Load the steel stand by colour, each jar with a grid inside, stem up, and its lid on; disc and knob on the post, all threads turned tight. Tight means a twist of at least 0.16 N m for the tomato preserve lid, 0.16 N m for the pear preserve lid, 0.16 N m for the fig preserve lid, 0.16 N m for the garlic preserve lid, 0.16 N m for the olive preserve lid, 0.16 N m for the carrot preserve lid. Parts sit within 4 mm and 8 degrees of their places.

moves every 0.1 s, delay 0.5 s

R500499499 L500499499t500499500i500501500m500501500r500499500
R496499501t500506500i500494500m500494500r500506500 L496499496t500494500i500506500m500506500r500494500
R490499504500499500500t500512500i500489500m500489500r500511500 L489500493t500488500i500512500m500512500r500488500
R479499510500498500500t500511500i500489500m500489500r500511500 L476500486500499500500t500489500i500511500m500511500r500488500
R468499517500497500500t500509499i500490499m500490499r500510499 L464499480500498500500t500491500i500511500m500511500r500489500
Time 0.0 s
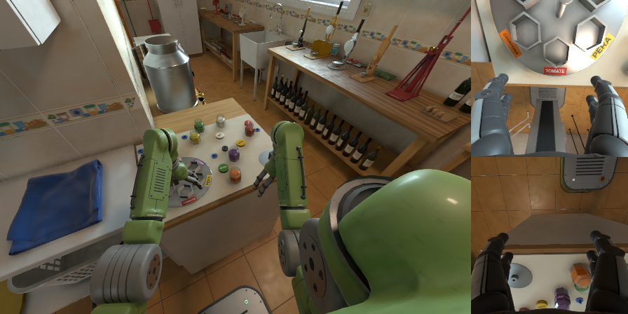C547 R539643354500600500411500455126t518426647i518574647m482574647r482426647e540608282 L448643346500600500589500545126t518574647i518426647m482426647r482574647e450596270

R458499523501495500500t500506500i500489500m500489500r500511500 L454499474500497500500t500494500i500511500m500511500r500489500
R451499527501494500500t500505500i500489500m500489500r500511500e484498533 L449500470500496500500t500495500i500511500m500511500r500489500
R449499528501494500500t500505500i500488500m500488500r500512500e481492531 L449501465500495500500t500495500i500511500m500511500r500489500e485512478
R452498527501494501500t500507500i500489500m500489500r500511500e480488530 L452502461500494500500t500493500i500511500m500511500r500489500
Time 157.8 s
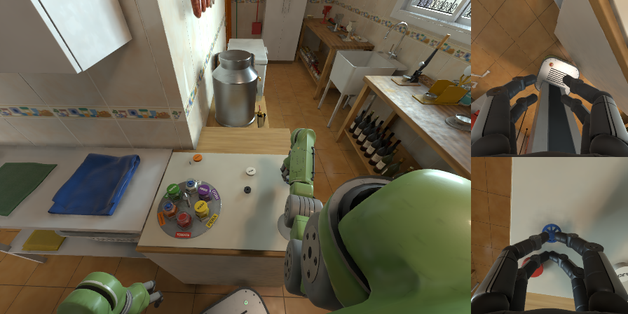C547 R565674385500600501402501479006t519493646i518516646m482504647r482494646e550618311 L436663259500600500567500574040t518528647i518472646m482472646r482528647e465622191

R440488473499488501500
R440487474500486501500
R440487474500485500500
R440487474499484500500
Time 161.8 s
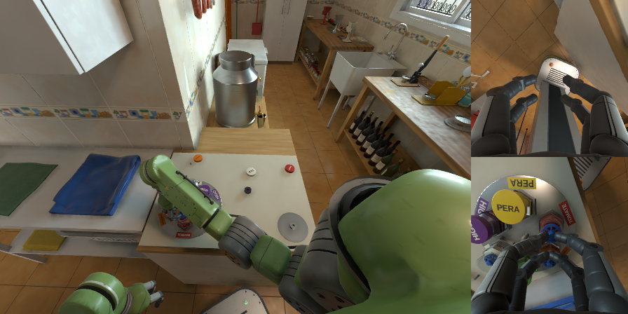C547 R445659334500600500452500412006t519493646i518516646m482504647r482494646e506616291 L436664260500600500567500574040t518528647i518472646m482472646r482528647e466623192

hold
Rt500504498i500492497m500491496r500509496
Rt499500500i500499500m500499500r500501500
Rt500499500i500501500m500501500r500499500
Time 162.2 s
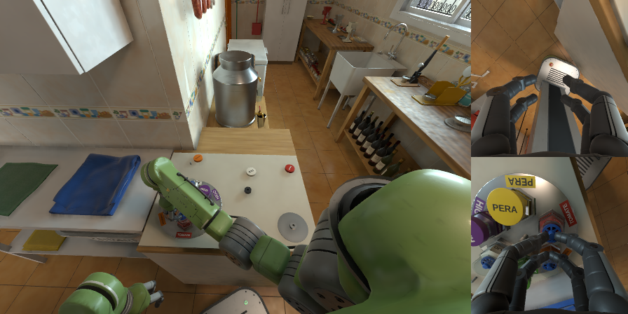C547 R445661334500600500452500412006t519493646i518516646m482504647r482494646e506617291 L436664260500600500567500574040t518528647i518472646m482472646r482528647e466623192

Rt500499500i500502500m500501500r500499500
Rt500498499i500502499m500502499r500498499
R501498500t500498500i500503500m500502500r500498500
R501497500t500492500i500508500m500512499r500489499
R501495499t500486501i500514501m500518500r500484500
R501490499t500482501i500518501m500521500r500481500
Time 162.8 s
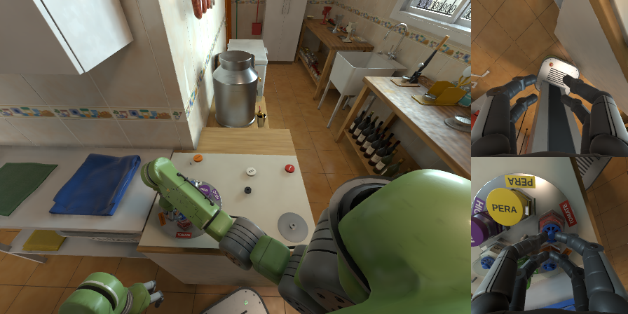C547 R445661333500600500452500412009t518491646i518517646m482506647r482492647e506617291 L436664260500600500567500574040t518528647i518472646m482472646r482528647e466623192

R502483500t500482500i500519500m500520500r500481500
R507473505500499500500t500483500i500518500m500518500r500482500
R515469511499498500500i500510500r500488500
R527479522499496500500i500504500
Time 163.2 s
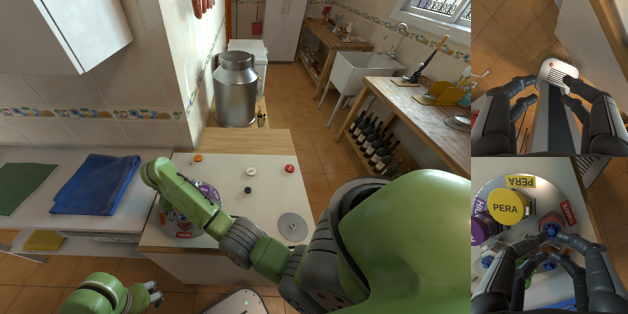C547 R445661334500600500452500412016t518488646i518520646m482510647r482489647e506617291 L436664260500600500567500574040t518528647i518472646m482472646r482528647e466623192

R538496531500493500500i500498500
R547509538500491500500i500497500
R550514542500489500500i500496500
R551516543500486499500i500496500
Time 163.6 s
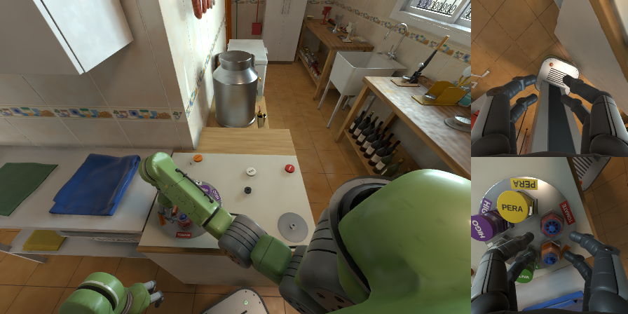C547 R446655334500600500453500412060t518465647i518542647m482534647r482466647e506614291 L436664260500600500567500574040t518528647i518472646m482472646r482528647e466623192

R551516542501483499500
R550515542501481500500
R550516542501480500500
R551516542501479500500
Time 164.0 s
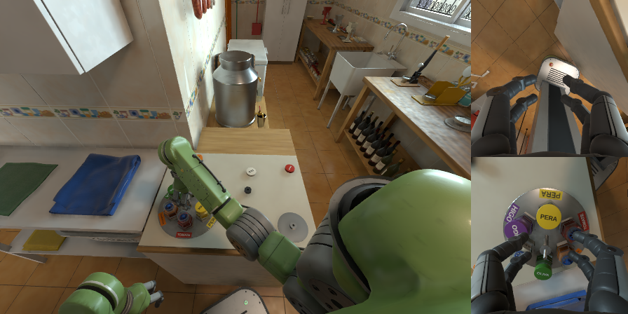C547 R460651346499600500461499408068t518460647i518544647m482540647r482460647e512611295 L436664260500600500567500574040t518528647i518472646m482472646r482528647e466623192

R551516542501479500500
R551516543501481500500
R550516543501482499500
R547516540501484499500
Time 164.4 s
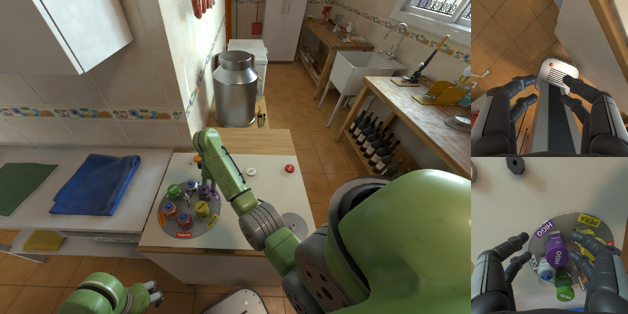C547 R480658364500600499483499402065t518460647i518541647m482540647r482460647e520612300 L436664260500600500567500574040t518528647i518472646m482472646r482528647e465623192

R543515536502486500500
R533513528502489500500
R523510520502492500500
R513508511501495500500
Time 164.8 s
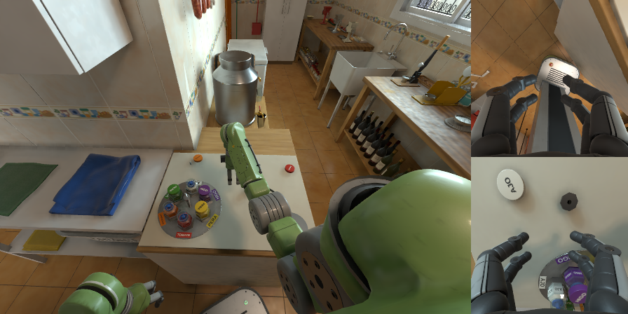C547 R501665382499600499512499401065t518460647i518541647m482540647r482460647e526611310 L436664260500600500567500574040t518528647i518472646m482472646r482528647e465623192

R506507504501497500500
R502504501
hold
R499499499
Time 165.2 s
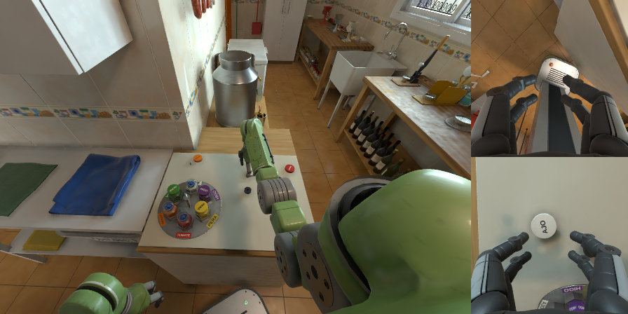C547 R518672397500600499532499405065t518460647i518541647m482540647r482460647e531609321 L436664259500600500567500574040t518528647i518472646m482472646r482528647e465623191

hold
hold
hold
hold
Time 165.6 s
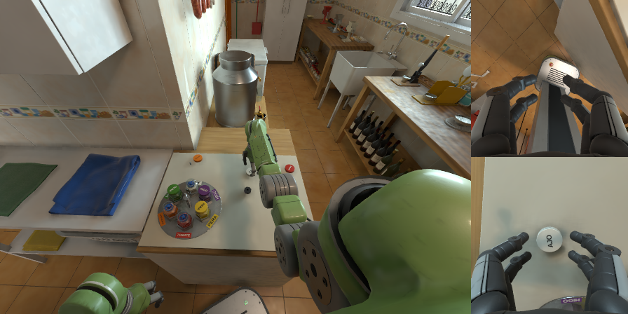C547 R522675400500600500537500407065t518460647i518541647m482540647r482460647e533608324 L436664259500600500567500574040t518528647i518472646m482472646r482528647e465623191

R499499499
hold
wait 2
R500503498t500505500i500495500m500495500r500505500
R499507498
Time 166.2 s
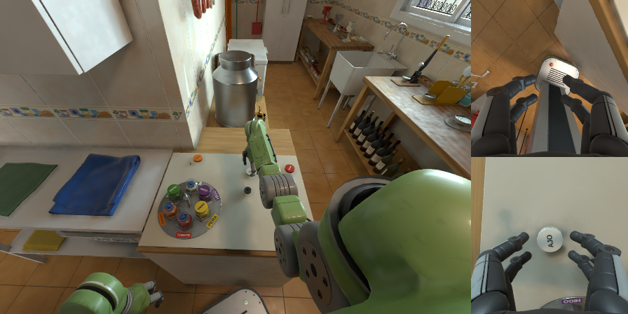C547 R522675400500600500536500407065t518460647i518541647m482540647r482460647e532608324 L436664259500600500567500574040t518528647i518472646m482472646r482528647e465623191

R499512498t500505500i500495500m500495500r500505500
R499514499t500505500i500495500m500495500r500505500
R500512498500500499500t500505500i500495500m500495500r500505500
R500507499t500505500i500495500m500495500r500505500
R500503499t500506500i500495500m500494500r500505500
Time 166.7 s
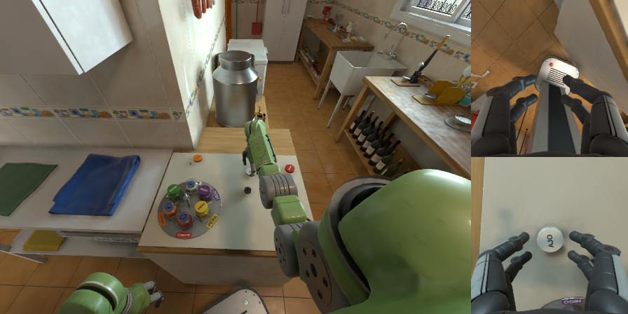C547 R522676400500600500536500407060t518462647i518539647m482538647r482462647e532609324 L436664259500600500567500574040t518528647i518472646m482472646r482528647e465623191

Rt500506500i500495500m500494500r500505500
R500500498t500506500i500495500r500505500
Rt500506500i500495500m500494500r500505500
Rt500501500i500499500m500498500r500505500
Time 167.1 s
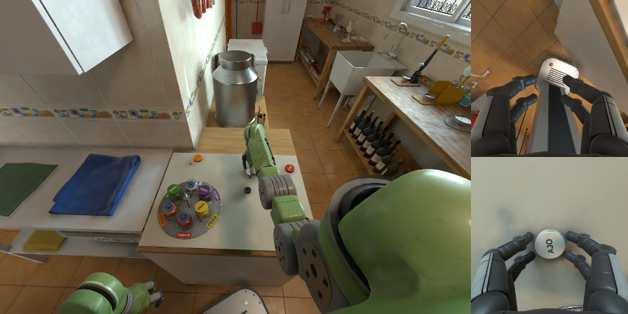C547 R522681400500600500537500407048t518468647i518533647m482533647r482468647e532610324 L436664259500600500567500574040t518528647i518472646m482472646r482528647e465623191

Rr500505500
R499499499t500507498i500491498m500491498r500507498
R496495497t500516495i500478493m500478493r500519494
R491490495500499500500t500522492i500469488m500469488r500528489
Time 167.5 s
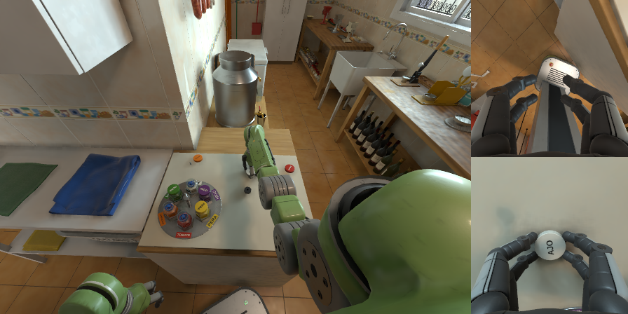C547 R522681400500600500537500407037t518475647i518528647m482529647r482473647e532610324 L436664260500600500567500574040t518528647i518472646m482472646r482528647e465623192

R479485490500497500500t500518493i500475491m500475491r500522491
R465481485500495500500i500477492m500477492
R453479480500492500500r500522492
R447478478500488500500t499519493i500473490m500474491r500525491
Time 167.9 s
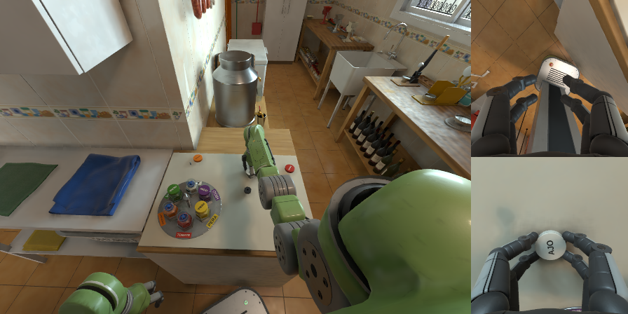C547 R521681400500600500537499407035t518476647i518527647m482528647r482476647e532610324 L436664260500600500567500574040t518528647i518472646m482472646r482528647e465623191

R444479476500484500500t499521492i500470488m500471489r500528489
R443479476500481500500t499523490i500467486m500468487r500531486
R444479476499478500500
R444479477499476501500
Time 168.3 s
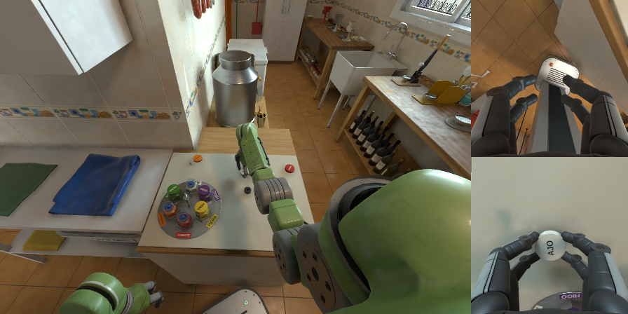C547 R511675395500600500541500409032t519477646i518526646m482526646r482477646e529610321 L436664259500600500567500574040t518528647i518472646m482472646r482528647e465623191

R444480477499476501500
R444481476500476501500
R448483477500478501500
R453486479500481500500
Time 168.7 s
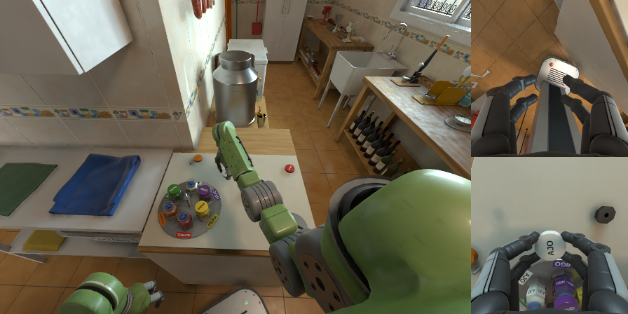C547 R488667386501600501562500421031t519478646i518526646m482526646r482477646e520609316 L436664260500600500567500574040t518528647i518472646m482472646r482528647e465623191

R463492484500484500500
R473497488500488501500
R486503493499492501500
R495505497500495501500
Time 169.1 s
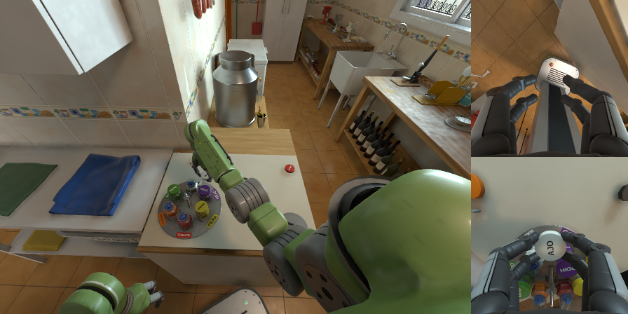C547 R465659377500600500585500447031t519478646i518526646m482526646r482477646e509603313 L436664259500600500567500574040t518528647i518472646m482472646r482528647e465623191

R500505499
hold
hold
hold
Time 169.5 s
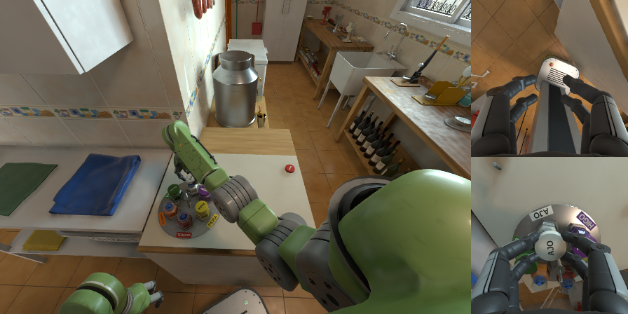C547 R451656371501600500594499465031t519478646i518526646m482526646r482477646e501599313 L436664260500600500567500574040t518528647i518472646m482472646r482528647e466623192

hold
hold
hold
R502499500
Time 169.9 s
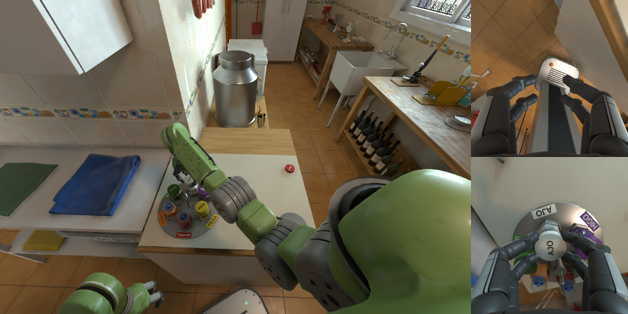C547 R449658370500600500595500469031t519478646i518526646m482526646r482477646e500600312 L436664259500600500567500574040t518528647i518472646m482472646r482528647e466623191

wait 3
R500501499
R500503499
R500506499
R500507499
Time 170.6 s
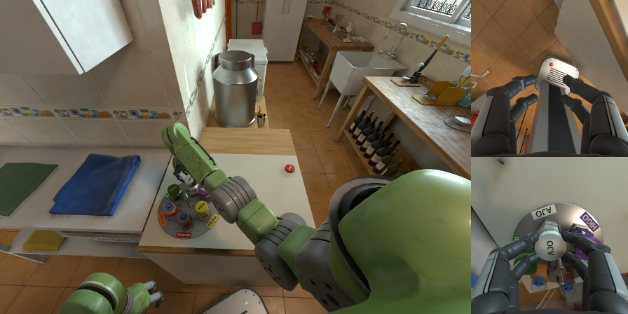C547 R450658371500600500595500468031t519478646i518526646m482526646r482477646e501600312 L436664259500600500567500574040t518528647i518472646m482472646r482528647e466623191

R500508499
R501507499
R501505499i501467486m501468487r501530487
R501502499500502500500i501467486m501468487r501530487
R501500499500511500500i501467486m501468487r501530486
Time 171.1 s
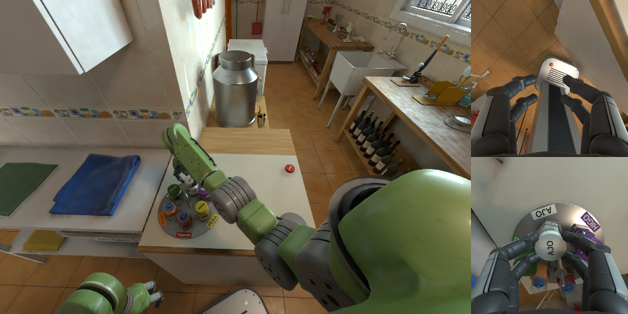C547 R450660371500600500595500468031t519478646i518526646m482526646r482477646e500601312 L436664260500600500567500574040t518528647i518472646m482472646r482528647e466623191

R501501500500522500500i501467486m501468487r501530486
R501501500500536500500i501467486m501468487r501530486
R502500500500547500500t499522491i501467486m501468487r501530487
R502501500500553500500i501467486m502468487r501530487
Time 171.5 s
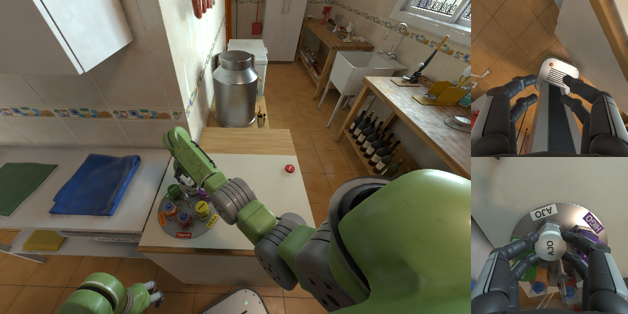C547 R450663370500600500595500468031t519478646i518526646m482526646r482477646e501602312 L436664259500600500567500574040t518528647i518472646m482472646r482528647e466623191

R502501500500554500500i502467486m502468487r502530487e500504501
R502501500500555500500i502467486m502468487r502530487
R502501500500555500500i502467486m502468487r502530487
R502501499500554500500i502467486m502468487r502530487
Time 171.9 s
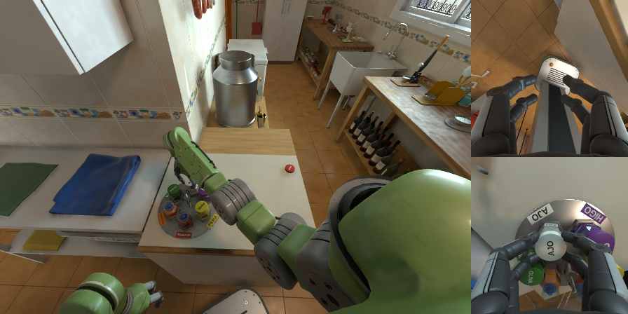C547 R449663371500600500582500442031t519478646i518526646m482526646r482477646e500603313 L436664260500600500567500574040t518528647i518472646m482472646r482528647e466623192

R502501499500554500500i502467486m502468487r502530487
R502501499500554500500i502467486m502468487r502530487
R502501499500554500500i502467486m502468487r502530487
R502501499500554500500i502467486m502468487r502530487
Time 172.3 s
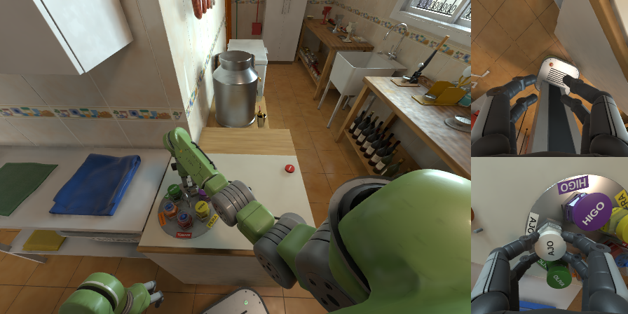C547 R450663371500600500519500402031t519478646i518526646m482526646r482478646e500606313 L436664260500600500567500574040t518528647i518472646m482472646r482528647e466623192

R502501499500555500500i502467486m502468487r502530487
R502501499500555500500i502467486m502468487r502530487
R502501499500553500500i502467486m502468487r502530487
R501501499501548500500i502467486m502468487r502530487
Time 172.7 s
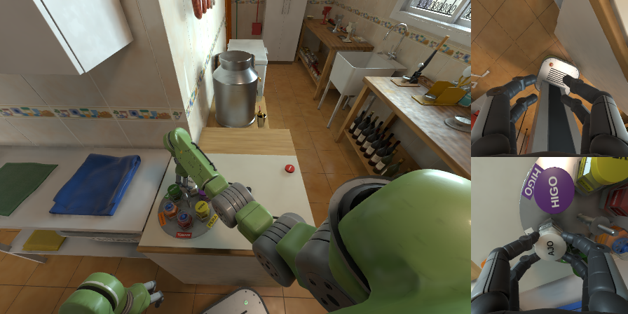C547 R450664371501600500445500416031t519478646i518526646m482526646r482478646e500609313 L436664260500600500567500574040t518528647i518472646m482472646r482528647e466623192

R501501499501541500500i502467486m502468487r502530487
R502501499500532500500i502467486m502468487r502530487
R502501500500525500500i502467486m502467487r502530487
R502501500500517500500i502467486m502467487r502530487
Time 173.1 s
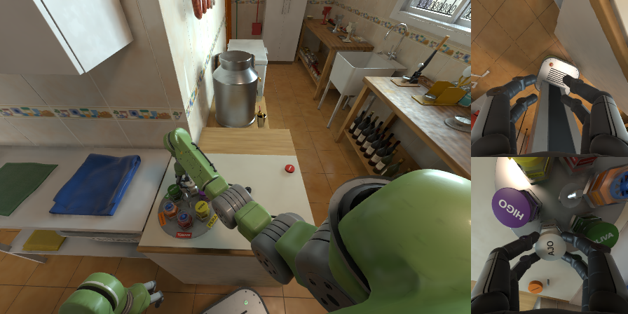C547 R450664370501600500402501478031t519478646i518526646m482526646r482478646e500611313 L436664260500600500567500574040t518528647i518472646m482472646r482528647e466623192

R502501500500511500500i502467486m502467487r502530487
R502501500500507500500t498522491i502468486m502467486r502530486
Ri502468486m502467487r502530487
Ri502468486m502467487r502530487
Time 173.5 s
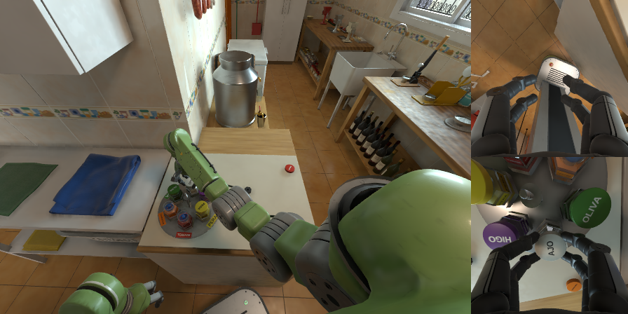C547 R450664370500600500407501536031t519478646i518525646m482526646r482478646e500613313 L436664260500600500567500574040t518528647i518472646m482472646r482528647e466623192

Ri502468486m502467487r502529487
Rt499517494i502475491m502475491r502523491
R502500500t500506498i501491498m501491498r501508498
Rt500499500i500501500m500501500r500499500
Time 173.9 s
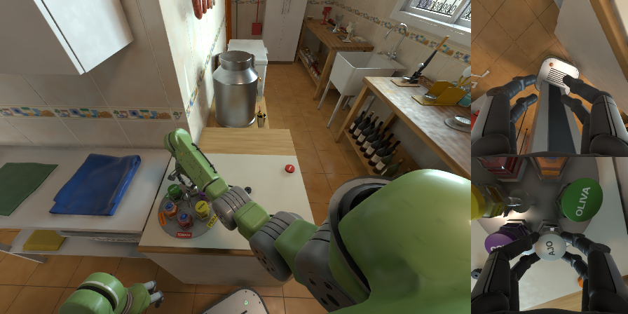C547 R450664370500600500414500550031t519478646i518525646m482526646r482478646e500613313 L436664260500600500567500574040t518528647i518472646m482472646r482528647e466623192

R502500500t500499500m500501500
Rt500499500i500501500m500501500r500499500
Rt500499500i500501500m500501500r500499500
R501499500t500494500i500504500m500505500r500494500
R501497499t499486500i500510500m500512500r500487500
R501495499t499484500i500515500m500513500r500485501
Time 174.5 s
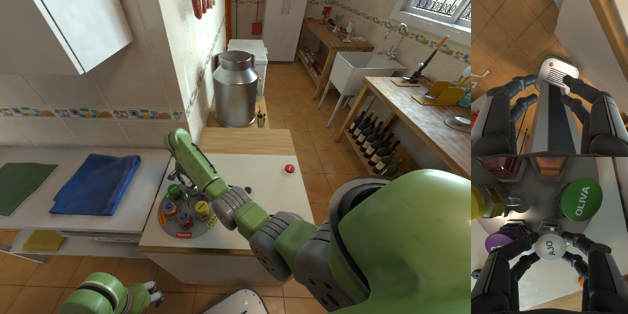C547 R450664370500600500414500551034t519476646i518527646m482528646r482477646e500613313 L436664260500600500567500574040t518528647i518472646m482472646r482528647e466623192

R501490499t500490500i500509500m500507500r500490500
R503485500t500497500i500503500r500495500
R512479503500498500500
R523477506500497500500
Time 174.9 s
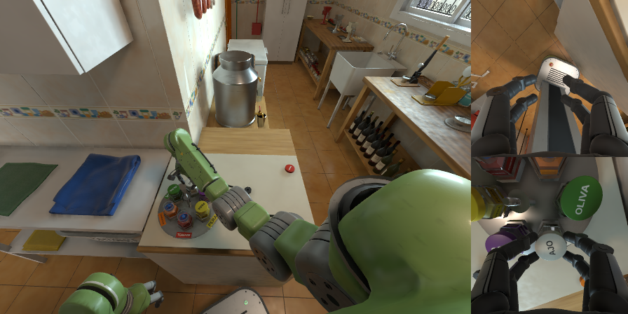C547 R450664370500600500415501553041t519473646i518530647m482530646r482474646e500613313 L436664260500600500567500574040t518528647i518472646m482472646r482528647e466623192

R540486510500494500500i500499500
R553498514500491500500
R562508516499488500500e531506499 Le500501501
R563510517500485500500
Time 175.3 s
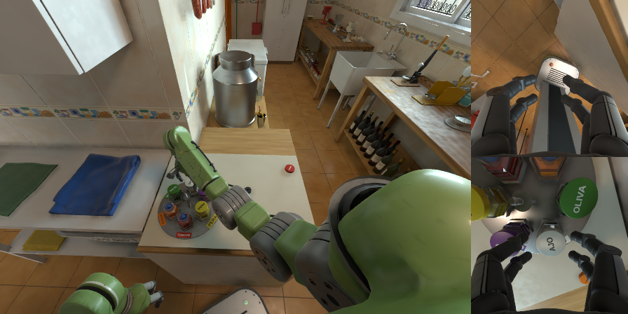C547 R451661370500600500415500553066t518459647i518542647m482541647r482460646e500612313 L436664259500600500567500574040t518528647i518472646m482472646r482528647e466623191

R563511517500481499500
R563511517500478499500
R563510517500475499500
R562510517500472500500
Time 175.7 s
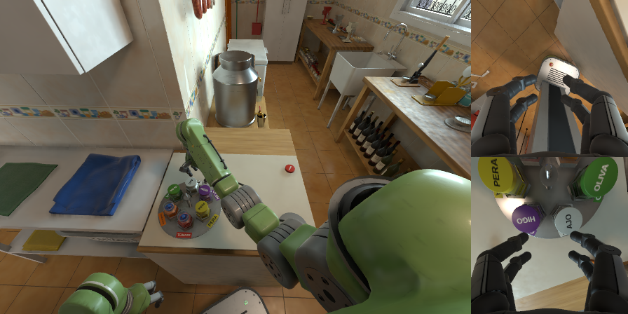C547 R465655374500600500411500545065t518459647i518541647m482541647r482460646e508613313 L436664260500600500567500574040t518528647i518472646m482472646r482528647e466623192

R562511517500469500500
R562511517500467499500
R563511516501467499500
R562510517501467499500
